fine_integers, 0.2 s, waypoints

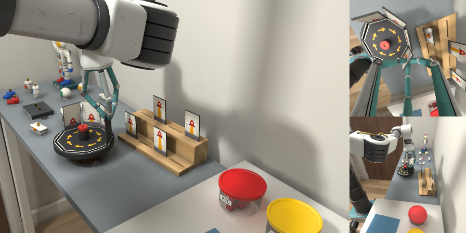R 539 87 138, 9 -10 -99, 62 -78 14, 0, tips 0 -8 199, 4 3 199, -4 3 199. Base. Camera 28 -644 583, 65 61 -45, 69 -72 4
53926,8677,13777,28464,9918,827,0,0,-752,19851,403,325,19886,-411,320,19891,0,0,0

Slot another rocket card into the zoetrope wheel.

53976,8776,13175,28464,9922,840,1615,0,797,19250,-1481,-899,18947,1566,-917,18880,9,-4,1
